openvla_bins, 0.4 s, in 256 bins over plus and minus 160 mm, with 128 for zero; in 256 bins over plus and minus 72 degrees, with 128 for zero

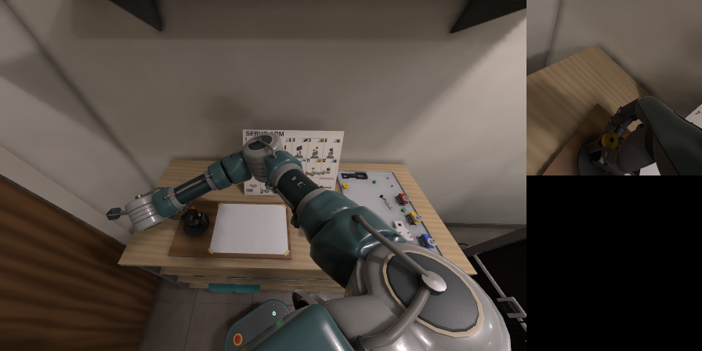R -308 136 643, 0 64 77, -8 -77 64, 19, tips 15 29 125, 25 62 126, 6 64 126, -10 40 66, -21 39 60. Base. Head -29 50. Camera 703, 0 -64 -77

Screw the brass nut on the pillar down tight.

128 128 128 128 128 128 5 130 146 118 126 120 124 127 122 123 128 128 126 128 128 126 128 128 128 128 128
